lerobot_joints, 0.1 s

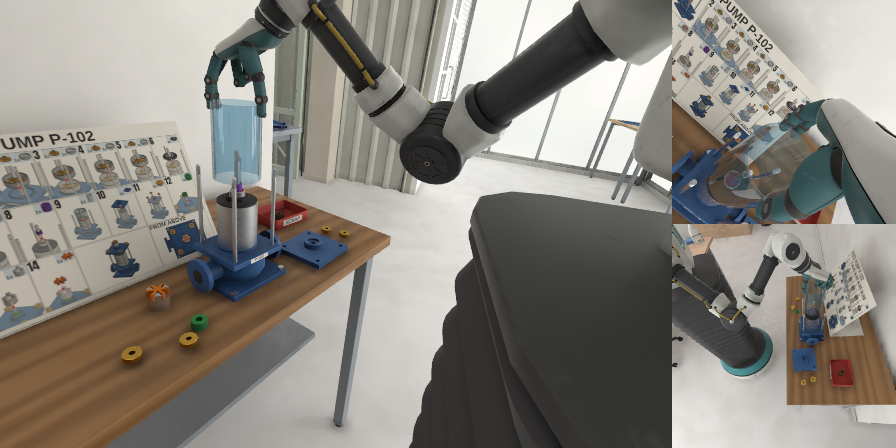R joints 29 34 109 27 -99 19, 511 -396 340, 0 0 -100, 98 -19 0, 81, tips 13 0 125, 24 95 126, 6 95 126, -10 43 56, -22 41 51. Torso joints 426. Base. Camera 211 210 435, 16 -90 -42, -97 -22 10
{"j1.pos": 28.8, "j2.pos": 33.9, "j3.pos": 109.1, "j4.pos": 27.2, "j5.pos": -99.1, "j6.pos": 18.5, "grip.pos": 84, "thumb_x.pos": 13.4, "thumb_y.pos": -0.3, "thumb_z.pos": 125.0, "index_x.pos": 24.4, "index_y.pos": 95.2, "index_z.pos": 125.9, "middle_x.pos": 6.5, "middle_y.pos": 95.2, "middle_z.pos": 125.7, "ring_x.pos": -10.0, "ring_y.pos": 43.0, "ring_z.pos": 55.6, "little_x.pos": -21.7, "little_y.pos": 41.4, "little_z.pos": 50.5, "t1.pos": 426.3, "forward.pos": 0.0, "left.pos": 0.0, "turn_left.pos": 0.0}

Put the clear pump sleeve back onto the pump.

{"j1.pos": 26.4, "j2.pos": 33.7, "j3.pos": 108.9, "j4.pos": 26.7, "j5.pos": -96.5, "j6.pos": 18.6, "grip.pos": 68, "thumb_x.pos": 15.4, "thumb_y.pos": 11.7, "thumb_z.pos": 126.0, "index_x.pos": 23.6, "index_y.pos": 88.7, "index_z.pos": 126.8, "middle_x.pos": 5.9, "middle_y.pos": 88.7, "middle_z.pos": 125.6, "ring_x.pos": -10.1, "ring_y.pos": 43.2, "ring_z.pos": 55.2, "little_x.pos": -21.3, "little_y.pos": 41.5, "little_z.pos": 50.6, "t1.pos": 426.4, "forward.pos": 0.0, "left.pos": 0.2, "turn_left.pos": 0.0}
